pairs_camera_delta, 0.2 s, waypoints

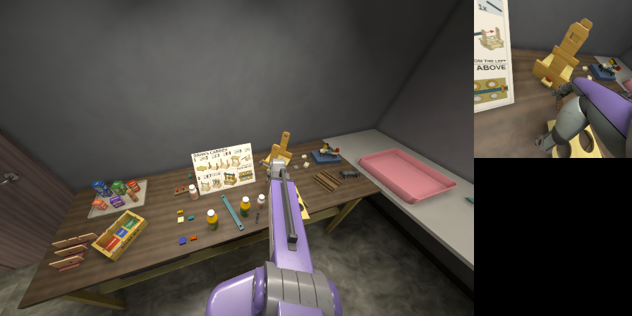R 207 119 1007, -21 72 66, 51 -50 71, 83, tips 15 -1 122, 24 97 121, 6 96 123, -9 32 78, -19 32 70. Base. Camera 897, 0 -74 -67

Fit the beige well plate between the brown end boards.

position x=+3 y=+7 z=-7 rotation rx=-2.0 ry=+5.0 rz=+7.9 thumb thumb_x=+0 thumb_y=+0 thumb_z=+0 index index_x=+0 index_y=+0 index_z=+0 middle middle_x=+1 middle_y=+1 middle_z=+0 ring ring_x=+0 ring_y=+0 ring_z=+0 little little_x=+1 little_y=+0 little_z=+0 | base forward=+0 left=+0 turn_left=+0.0
